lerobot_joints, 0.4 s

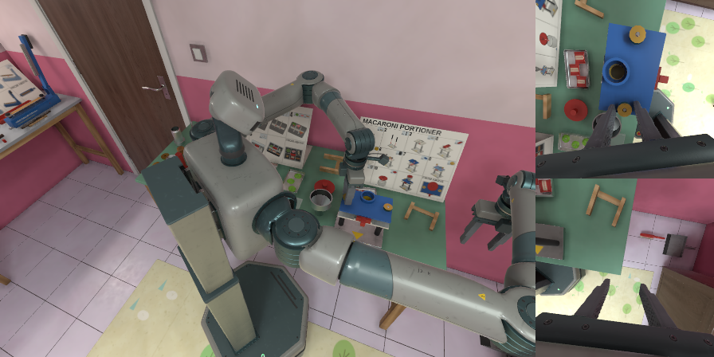R joints 92 64 -86 93 -89 94 -6, 609 -469 197, 0 0 -100, 57 -82 0, 63. L joints 97 2 -91 112 96 -88 73, 427 -99 196, 0 0 -100, -60 -80 0, 40. Torso joints 703. Base. Camera -127 -495 987, 34 60 -73, 83 -56 -7
{"right_j1.pos": 91.5, "right_j2.pos": 64.3, "right_j3.pos": -86.2, "right_j4.pos": 93.3, "right_j5.pos": -89.0, "right_j6.pos": 94.3, "right_j7.pos": -5.9, "right_grip.pos": 50, "left_j1.pos": 96.9, "left_j2.pos": 1.9, "left_j3.pos": -90.7, "left_j4.pos": 112.0, "left_j5.pos": 95.6, "left_j6.pos": -87.6, "left_j7.pos": 72.8, "left_grip.pos": 31, "t1.pos": 702.8, "forward.pos": 0.0, "left.pos": 0.0, "turn_left.pos": 0.0}

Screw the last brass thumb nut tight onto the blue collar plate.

{"right_j1.pos": 91.6, "right_j2.pos": 64.3, "right_j3.pos": -86.2, "right_j4.pos": 93.3, "right_j5.pos": -89.0, "right_j6.pos": 94.3, "right_j7.pos": -5.9, "right_grip.pos": 50, "left_j1.pos": 99.5, "left_j2.pos": 1.9, "left_j3.pos": -93.2, "left_j4.pos": 112.1, "left_j5.pos": 97.3, "left_j6.pos": -84.3, "left_j7.pos": 136.3, "left_grip.pos": 31, "t1.pos": 702.0, "forward.pos": 0.1, "left.pos": 0.1, "turn_left.pos": 0.0}
